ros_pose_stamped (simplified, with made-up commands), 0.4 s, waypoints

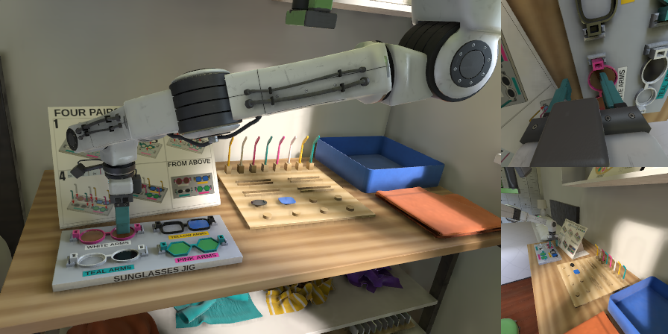R 621 518 35, -2 -1 -100, -99 -15 2, 56. Base. Camera -172 419 508, 90 -23 -37, -21 -97 9
pose: {position: {x: 0.6213, y: 0.5182, z: 0.0354}, orientation: {x: 0.758, y: -0.652, z: -0.004, w: 0.008}}
gripper: {position: 0.0564}
base: {forward: 0.0000, left: 0.0000, turn_left: 0.000}

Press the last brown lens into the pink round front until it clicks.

pose: {position: {x: 0.6245, y: 0.5064, z: 0.0596}, orientation: {x: 0.753, y: -0.658, z: -0.003, w: -0.001}}
gripper: {position: 0.0494}
base: {forward: 0.0003, left: 0.0003, turn_left: 0.000}
